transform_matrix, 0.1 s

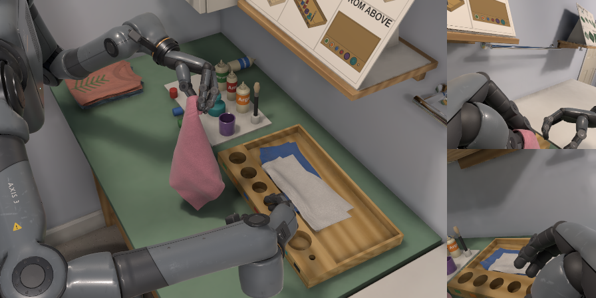R 508 -296 169, -16 79 -59, 95 28 12, 46, tips 17 16 123, 26 78 125, 6 78 124, -15 78 121. L 438 -99 312, -6 -78 -62, -94 25 -22, 0, tips 13 -44 122, 24 -49 124, 6 -53 126, -13 -48 121. Camera 261 -930 991, 19 70 -69, 96 -27 -1
right matrix: -0.258 0.953 -0.159 0.508 0.540 0.279 0.794 -0.296 0.801 0.119 -0.587 0.169; gripper: 0.046; thumb: 0.017 0.016 0.123; index: 0.026 0.078 0.125; middle: 0.006 0.078 0.124; ring: -0.015 0.078 0.121
left matrix: -0.329 -0.942 -0.064 0.438 -0.570 0.252 -0.782 -0.099 0.753 -0.221 -0.620 0.312; gripper: 0.000; thumb: 0.013 -0.044 0.122; index: 0.024 -0.049 0.124; middle: 0.006 -0.053 0.126; ring: -0.013 -0.048 0.121

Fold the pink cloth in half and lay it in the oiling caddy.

right matrix: -0.217 0.960 -0.176 0.504 0.472 0.261 0.842 -0.301 0.854 0.100 -0.510 0.161; thumb: 0.017 0.015 0.123; middle: 0.006 0.078 0.125; ring: -0.016 0.078 0.121
left matrix: -0.312 -0.938 -0.152 0.431 -0.521 0.303 -0.798 -0.108 0.794 -0.170 -0.583 0.312; thumb: 0.022 -0.077 0.104; index: 0.022 -0.026 0.112; middle: 0.006 -0.038 0.118; ring: -0.012 -0.048 0.121
